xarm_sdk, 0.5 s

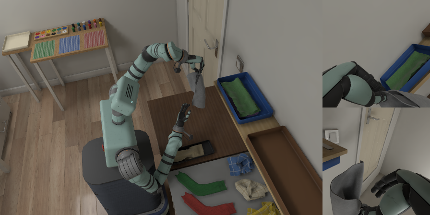R 438 11 1131, 49 -5 87, 9 100 1, 30, tips 13 18 105, 18 61 106, 3 61 106. L 505 36 1369, 26 0 -96, -96 0 -26, 0, tips 13 -31 105, 18 -41 105, 7 -40 106. Base. Camera 181 -884 2262, 8 64 -76, 97 -22 -9
right.set_servo_cartesian([438.0, 10.9, 1131.2, 0.7, 29.6, -4.7])
right.set_gripper_position(316)
right.move_thumb(12.9, 18.3, 104.7)
right.move_index(17.7, 60.8, 105.7)
right.move_middle(3.3, 60.8, 105.6)
left.set_servo_cartesian([504.7, 35.9, 1369.0, -164.7, 0.2, -90.2])
left.set_gripper_position(0)
left.move_thumb(12.7, -30.8, 105.3)
left.move_index(17.9, -41.2, 105.2)
left.move_middle(6.5, -40.4, 106.2)
base.move(0.0, 0.0, 0.0)

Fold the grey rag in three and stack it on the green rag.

right.set_servo_cartesian([453.6, 14.2, 1160.5, 0.6, 29.7, -4.8])
right.set_gripper_position(319)
right.move_thumb(12.2, 18.7, 104.8)
right.move_index(17.7, 60.9, 105.7)
right.move_middle(3.3, 60.9, 105.6)
left.set_servo_cartesian([505.2, 35.7, 1368.8, -164.7, 0.2, -90.2])
left.move_thumb(15.0, -55.4, 94.6)
left.move_index(15.9, -25.4, 97.6)
left.move_middle(4.5, -32.5, 101.7)
base.move(-0.1, 0.0, 0.0)
